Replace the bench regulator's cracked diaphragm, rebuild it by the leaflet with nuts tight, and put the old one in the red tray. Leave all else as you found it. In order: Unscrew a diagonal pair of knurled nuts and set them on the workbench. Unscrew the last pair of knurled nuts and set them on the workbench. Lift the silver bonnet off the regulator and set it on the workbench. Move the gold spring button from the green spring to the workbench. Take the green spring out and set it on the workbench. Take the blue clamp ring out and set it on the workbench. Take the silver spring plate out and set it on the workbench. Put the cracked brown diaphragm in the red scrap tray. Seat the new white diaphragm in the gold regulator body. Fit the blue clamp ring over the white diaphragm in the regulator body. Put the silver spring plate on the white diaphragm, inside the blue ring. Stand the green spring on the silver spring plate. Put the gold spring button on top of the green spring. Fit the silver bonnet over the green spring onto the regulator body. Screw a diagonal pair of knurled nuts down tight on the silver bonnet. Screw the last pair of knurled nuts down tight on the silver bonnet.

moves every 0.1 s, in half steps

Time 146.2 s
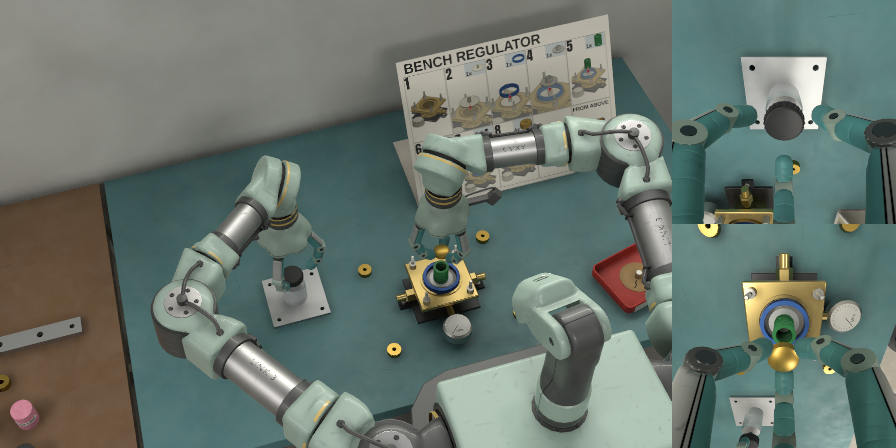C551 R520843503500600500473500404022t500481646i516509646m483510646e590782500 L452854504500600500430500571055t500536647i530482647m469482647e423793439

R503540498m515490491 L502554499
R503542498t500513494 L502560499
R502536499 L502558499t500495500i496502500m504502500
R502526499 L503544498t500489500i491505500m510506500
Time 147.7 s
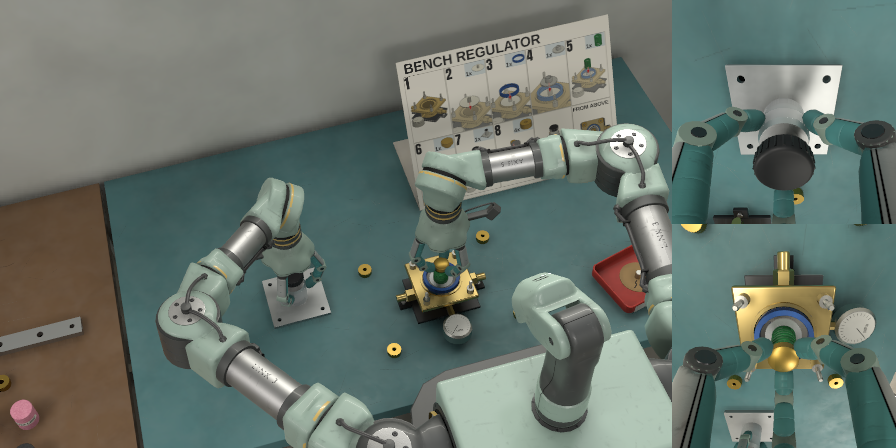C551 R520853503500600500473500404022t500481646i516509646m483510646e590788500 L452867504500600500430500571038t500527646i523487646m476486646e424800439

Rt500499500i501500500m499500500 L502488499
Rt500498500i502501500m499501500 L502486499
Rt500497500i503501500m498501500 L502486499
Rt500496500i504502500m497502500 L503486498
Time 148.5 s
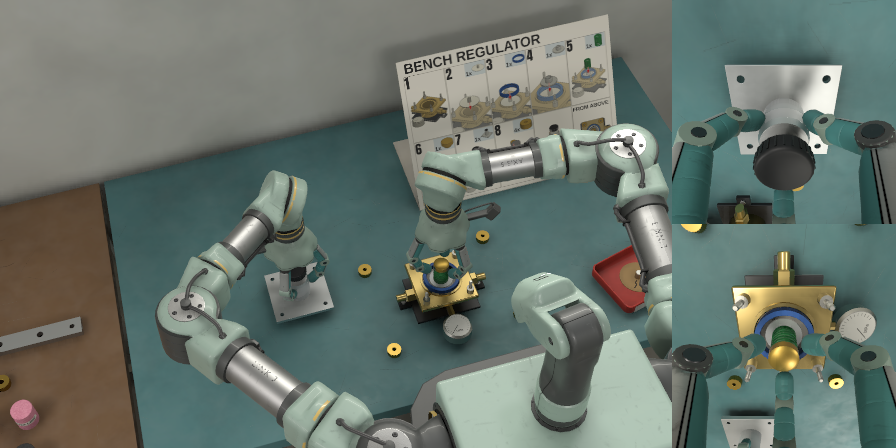C551 R520852503500600500473500404037t500473646i523513646m478513646e590788500 L455862504500600500430500571038t500527646i523487646m476486646e424798440

R504466499 L585426497
R512462511m499500500 L603422494
R523466526 L613424495
R541480552 L616428495
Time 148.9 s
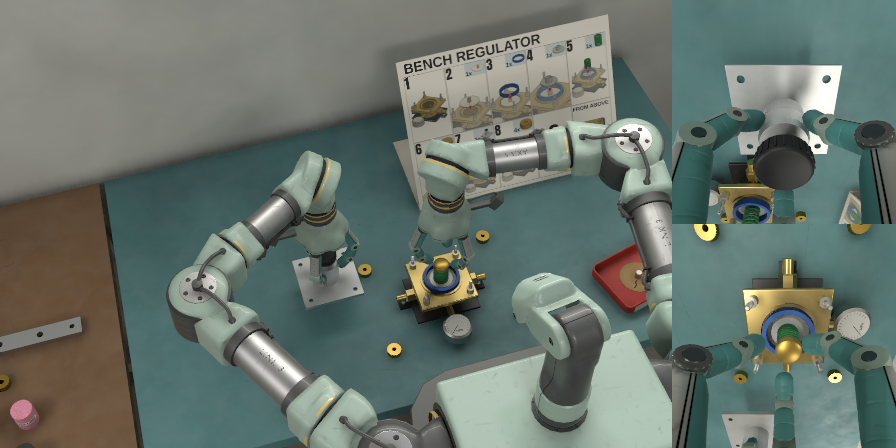C551 R522847505500600500473500404037t500473646i523513646m477514646e592785500 L471851503500600500430500571038t500527646i523487646m476486646e429792445

R556498573 L621430496
R570518590 L623434495
R574534597500498500500 L626438496
R574548597 L626444496
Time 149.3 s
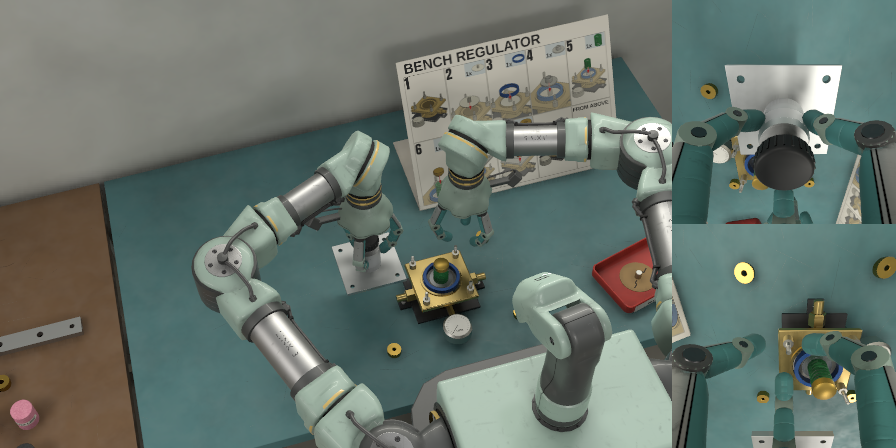C551 R532850519500600500474500404038t500473646i523513646m477514646e599785501 L490841503500600500430499571038t500527646i523487646m476486646e438786453

R570558590 L628448494
R558564577 L628458494
R545564559 L625468494
R528554537 L610490494
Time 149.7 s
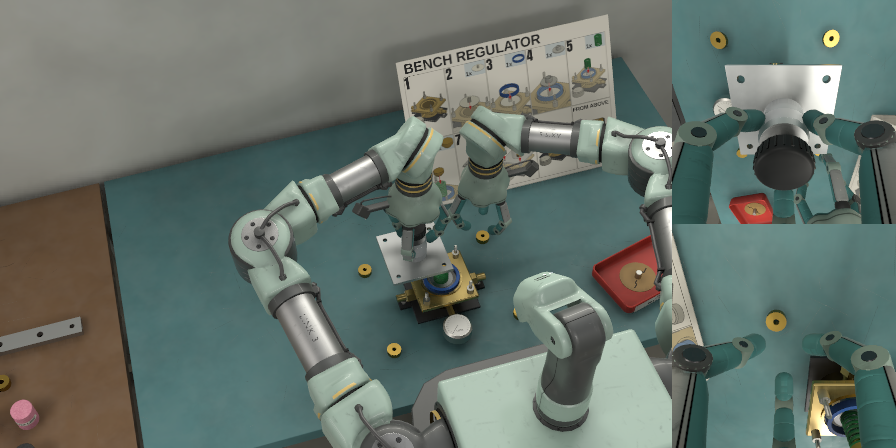C551 R541861532500600500474499403038t500473646i523513646m477514646e604791501 L510835503499600500430499571038t500527646i523487646m476486646e451782461

R515540519 L591510495e567522537
R506522505 L560522495e545534527
R502510499 L531524496e523532516
L512516496e510522508
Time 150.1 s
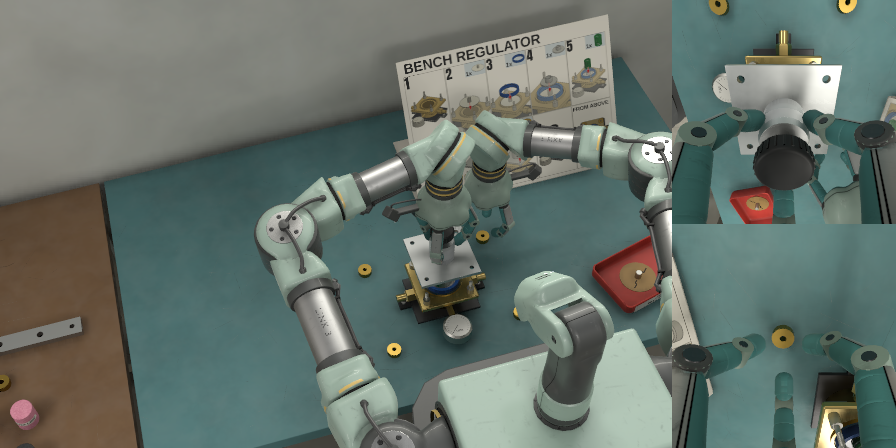C551 R542865533500600500474500403038t500473646i523513646m477514646e604795501 L520838503499600500430500571038t500527646i523487646m476486646e460785466

L502508496e501510502
Le500502500
hold
hold
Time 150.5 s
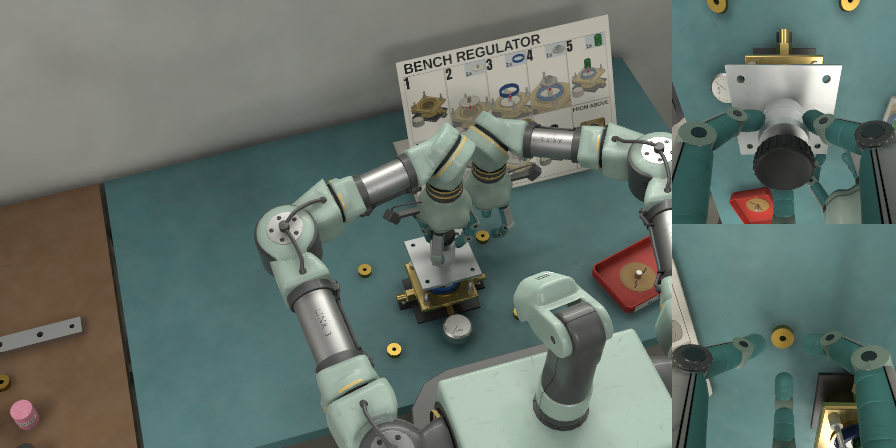C551 R542865533500600500474500403038t500473646i523513646m477514646e604795501 L520839503500600500430500571038t500527646i523487646m476486646e460786466

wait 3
R498496497 L498496497
hold
L498496497
hold
hold
L499508498500502500500
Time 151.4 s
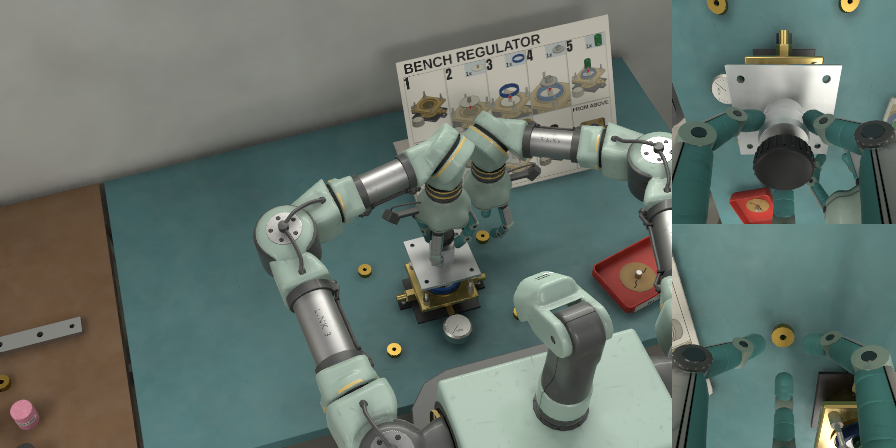C551 R542865533500600500474500403038t500473646i523513646m477514646e604795501 L520839503500600500430500571038t500527646i523487646m476486646e460786466

L498522497i482509492m517511492
L498534497
L499538496
L501532497
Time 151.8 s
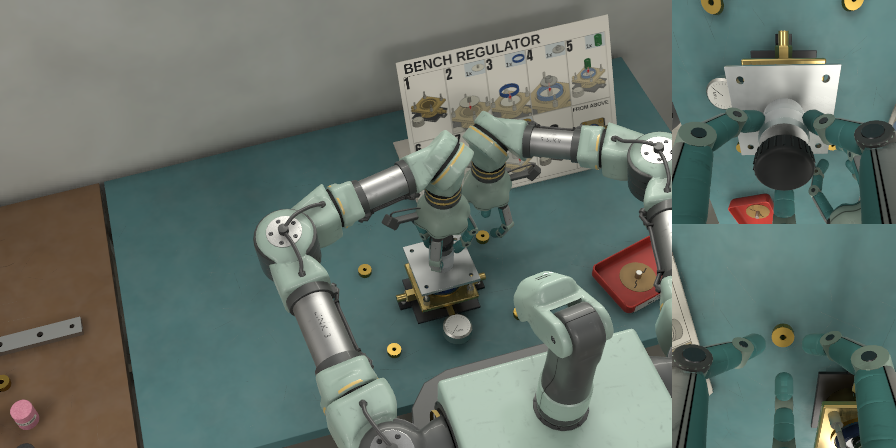C551 R542865533500600500474500403038t500473646i523513646m477514646e604795501 L520844503500600500430500572038t500527646i523486646m476487646e459789466

L501524497
hold
hold
hold
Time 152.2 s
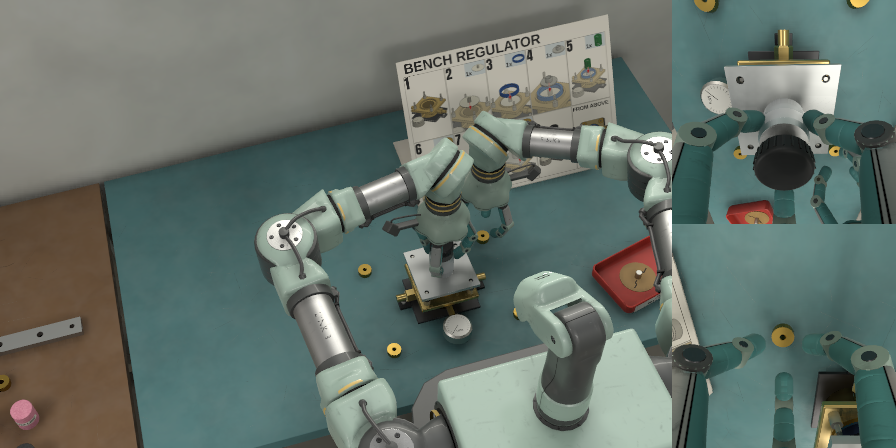C551 R542865533500600500474500403038t500473646i523513646m477514646e604795501 L520848503500600500430500572038t500527646i523486646m476487646e459792466

hold
L501504497
L501510497i483510492m518509492
L501516497
L501518497t500489496i487508495m514507495
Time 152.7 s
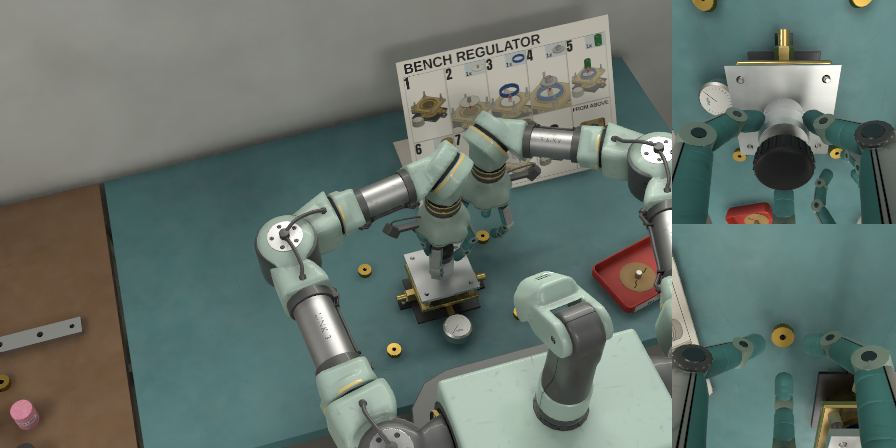C551 R542865533500600500474500403038t500473646i523513646m477514646e604795501 L520849503500600500430500572038t500527646i523486646m476486646e459793467

L499514498t500496499i495503499m504503499
L499510498t500501500i500499500m499500500
Lt500502500i501499500m498500500
Lt500503500i502498500m497499500
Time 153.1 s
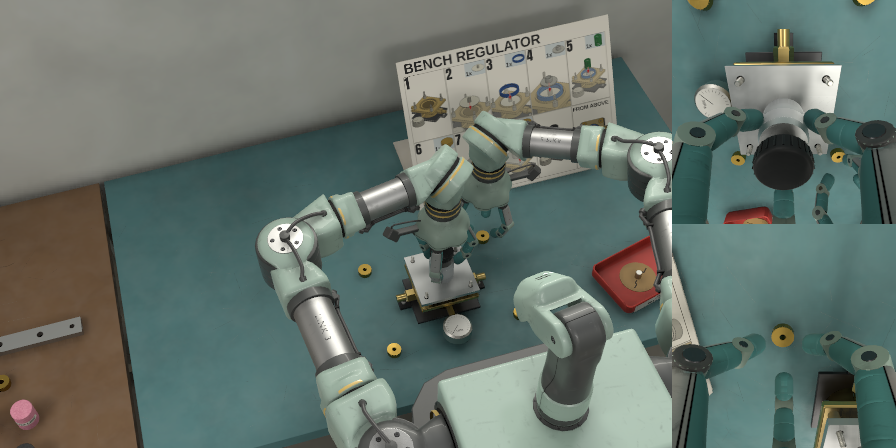C551 R542865533500600500474500403038t500473646i523513646m477514646e604795501 L520852503500600500430500572042t500528647i525485647m475485647e459794467

Lt500504500i503498500m497499500
R499498498 L501498497t500505500i505498500m496497500
L501492497t500504500m497498500
L499482496
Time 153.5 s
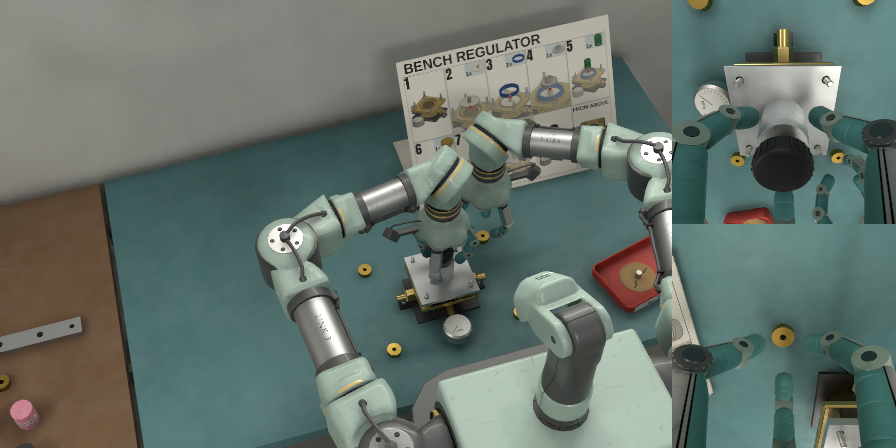C551 R542865533500600500474500403038t500473646i523513646m477514646e604795501 L520852503500600500430500572051t500534647i529483647m471483647e459794467

L499466496
L501452497t500501500
L501434497
L499422496t500499500i499501500m501500500
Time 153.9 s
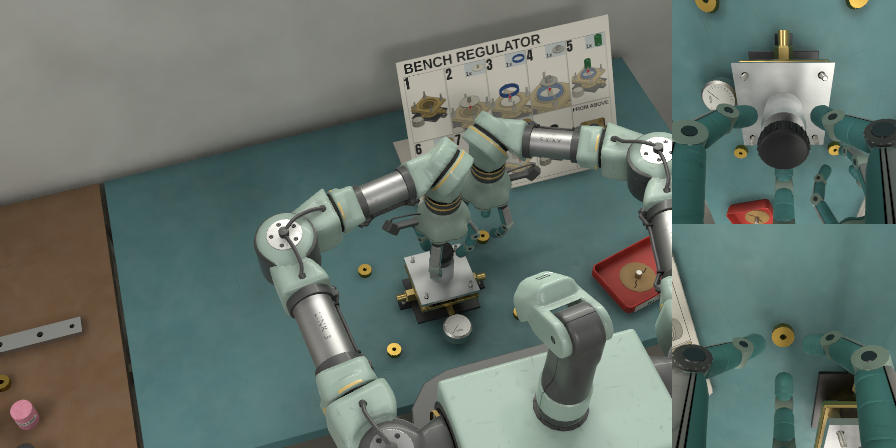C551 R542865533500600500474500403038t500473646i523513646m477514646e604795501 L520846503500600500430500572053t500535647i530483647m470483647e459790466

L493418490t500495499i494504498m506503498
L485426479t500497500i497502500m503502500
L470454460i497502499m503502499
L455486439t500494499i493504498m507504498
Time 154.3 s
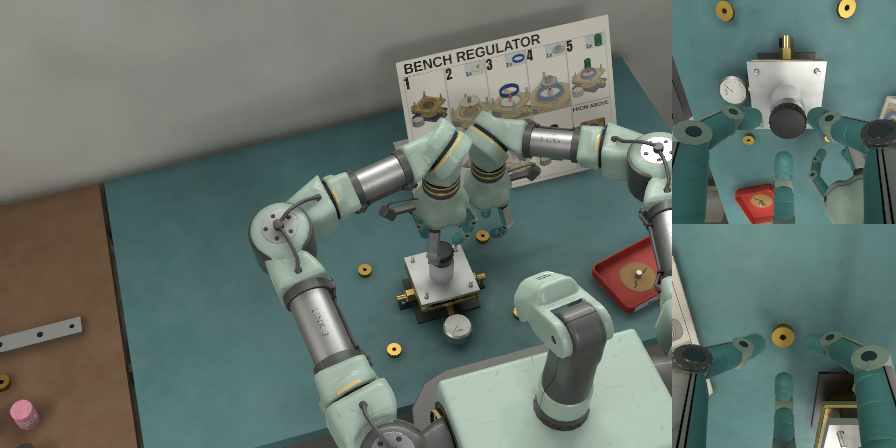C551 R542865533500600500474500403038t500473646i523513646m477514646e604795501 L518834500500600500430499572046t500532646i526485646m474485646e458782464

L442524423t500495500i497502500m503502500
L436550415t500496499i495503499m504503499
L435572413t500499501i501499502m499500502
L439582416t500496499i496502499m504502499
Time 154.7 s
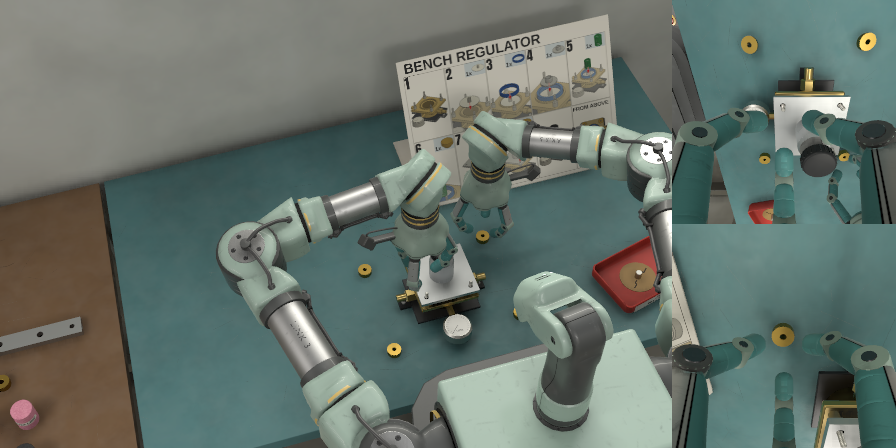C551 R542865533500600500474500403038t500473646i523513646m477514646e604795501 L508840488500600501430499572035t500527646i522488645m478487645e445787458

L444592422t500501501i501499501m498499501
L450596428499498498500t500501501i502499501m499499501
L459592441t500502501
L468584454
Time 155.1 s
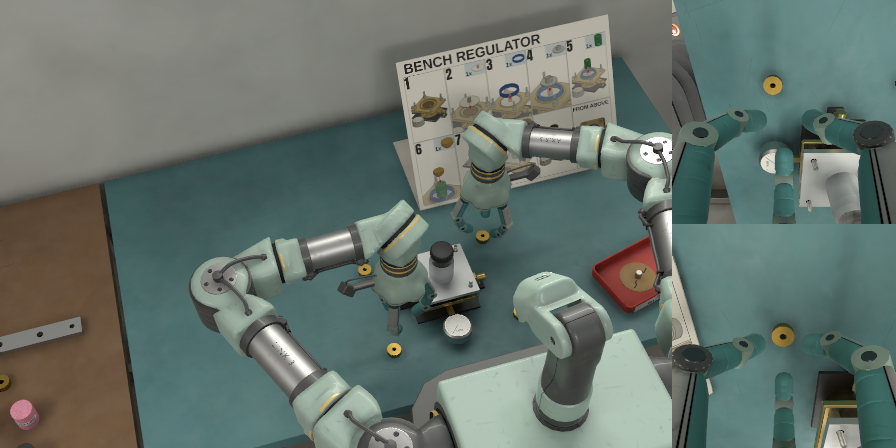C551 R542865533500600500474500403038t500473646i523513646m477514646e604795501 L500855476500600500430500571037t500527647i523487647m477487647e434798451

L481564472
L490546482
L497524492
hold
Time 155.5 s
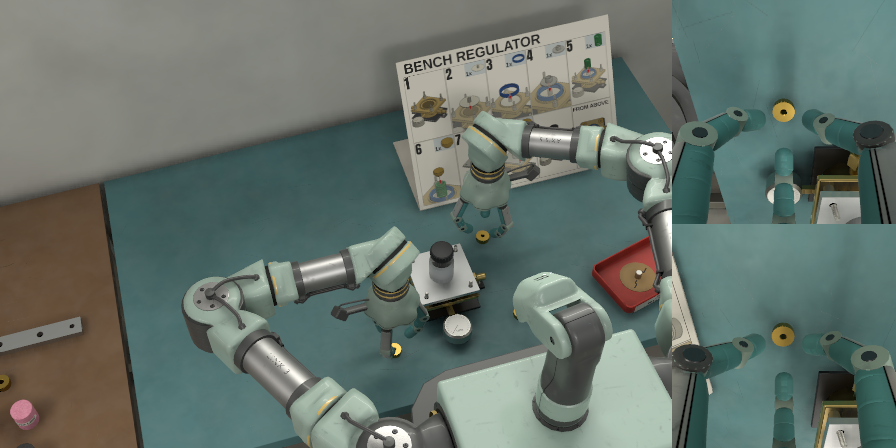C551 R541865533500600500474500403038t500473646i523513646m477514646e604795501 L497865473501600500430500571038t500527647i523486647m477486647e432805448

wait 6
L502498499
hold
hold
R502508499 L501508497
R502520499 L501520497
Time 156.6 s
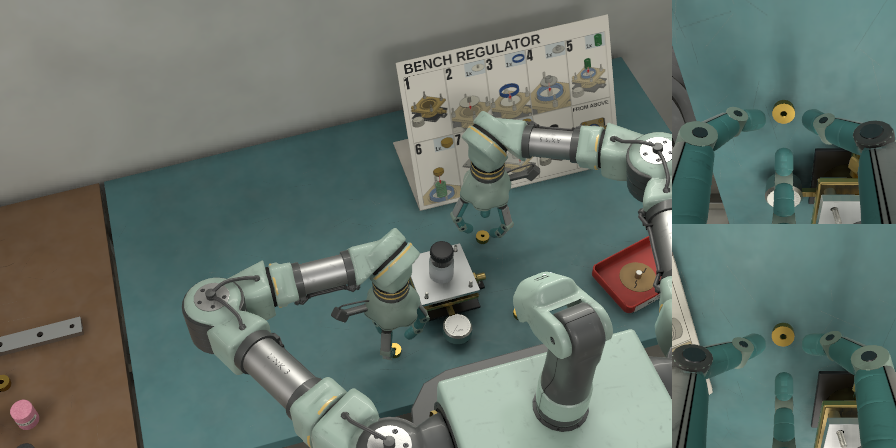C551 R542865533500600500474500403038t500473646i523513646m477514646e604795501 L497865473501600500430500571038t500527647i523486647m477486647e432805448

R503538501 L501536497
R502546499t500503500i497498500m503498500 L501546497t500495500i496502500m504502500
R502544499t500508500i494497500m506496500 L501544497t500494500i495503500m505503500
R501532497t500503499i495497498m504497498 L501532497t500494500i495503500
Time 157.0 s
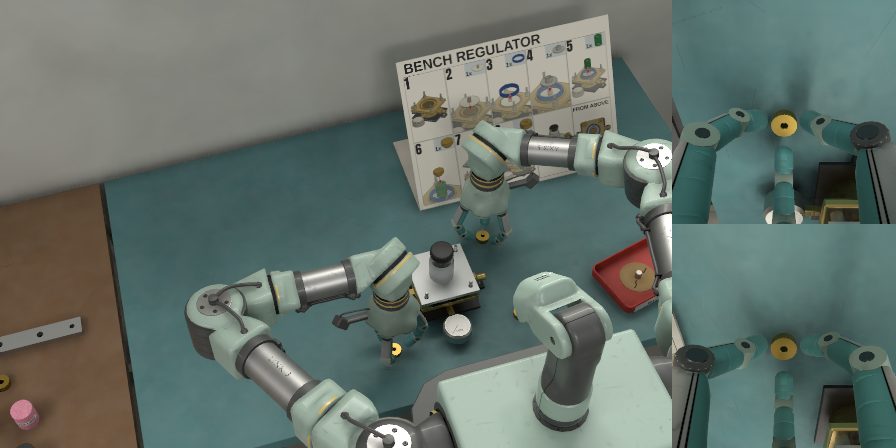C551 R542872534500600500474500403032t500476646i521512646m479512646e603799501 L497872473501600500430500571031t500523647i521488647m479488647e432809447

R501518497t500501500i498499500m502499500 L502518499501500502500t500494500i495503500m505503500
Rt500503501i497498501m503499501 Lt500498499i498501499m502501499
Rt500503501i498499501m502499501 Lt500495498i493504497m507504497
Rt500504500i497498500m503498500 Lt500490496i487507494m513507494
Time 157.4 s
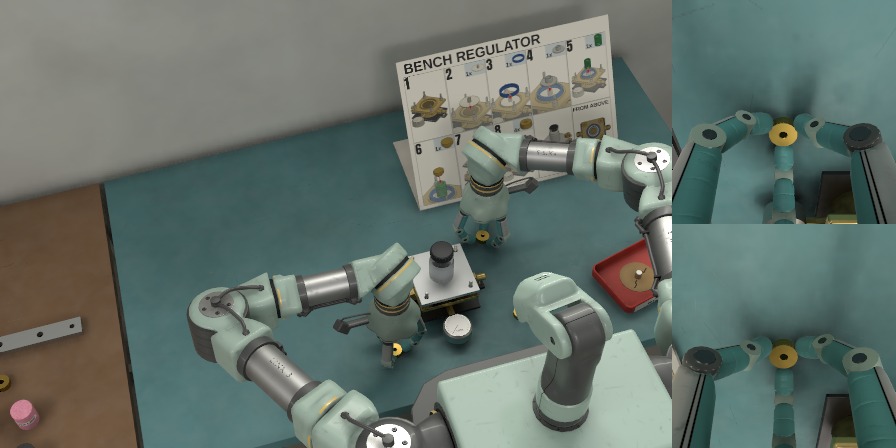C551 R542874533500600500474500403024t500480647i517510647m482510647e603801501 L497874473500600500430500571022t500518646i517490646m483490646e432811448

Rt500504499i495497498m505497498 Lt500485493i482510490m518510490
Rt500509496i489493494m511494494 L499496498m517510491
R502490499500502500500t500513494i483490491m516491491 L499488498500502500500
R501476497500504500500t500513494i483490491 L502476499500504500500t500488494i484509491
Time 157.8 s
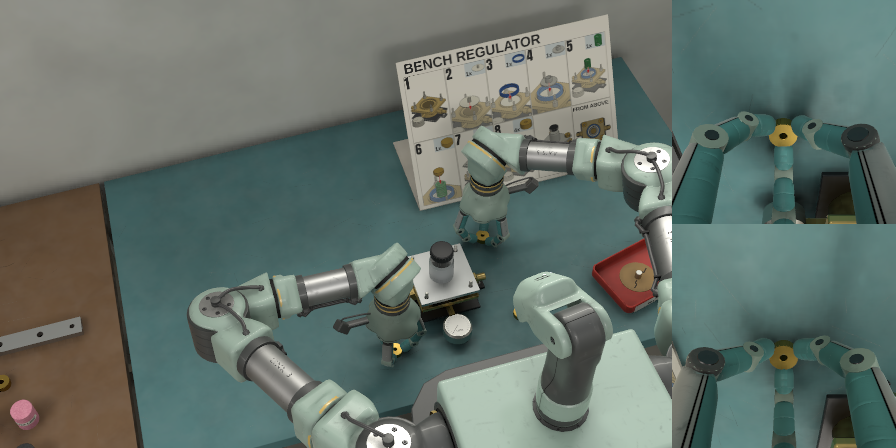C551 R542874534500600500474500404018t500482646i515509646m486508645e603801501 L497874473500600500430500571018t500516646i515492645m485491646e432811447

R496456491500506500500i484491491 L508454504500506500500
R487438482500508500500i485491491 L516434513500508500500
R476420465500508500500 L530412530500508500500
R463408450500508500500i486490491 L542398544500508500500
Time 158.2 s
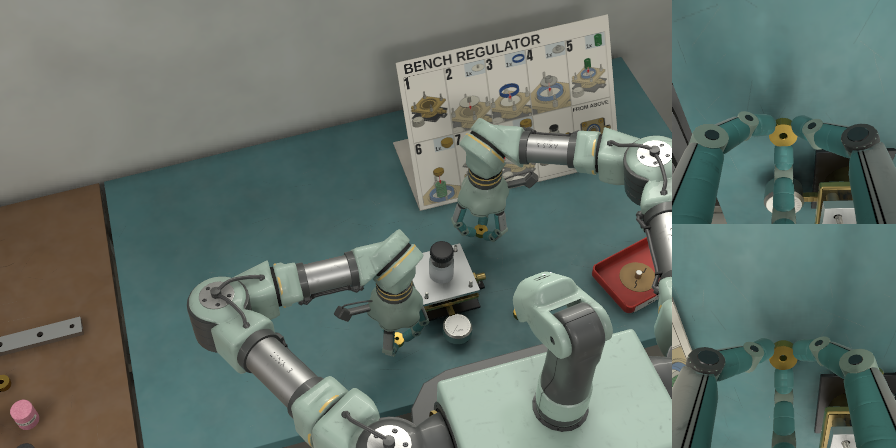C551 R540866532500600500470500405018t500482646i514509645m486508645e603796501 L499866475500600500432500574018t500516646i515492646m485491646e434805450

R451402437500508500500 L554392557500508500500
R447404430500508500500 L559396561500508500500
R451414432500508500500 L558412559500508500500
R455430439500508500500 L551432552500508500500
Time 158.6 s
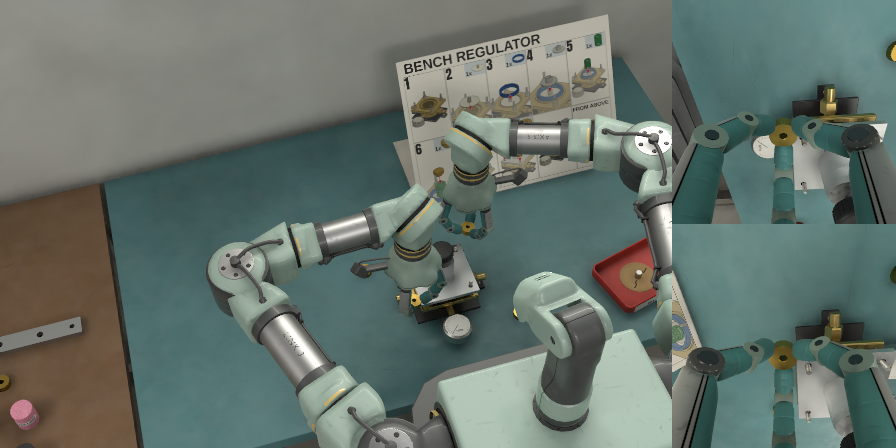C551 R532852522500600501466500406018t500482646i514509645m486508645e599787501 L508850485500600500436500577018t500516646i515492646m485491646e443793458

R465454453500508500500 L538462537500508500500
R474472467 L524486525500508500500
R485488479497504499500 L512500511i483508491
hold
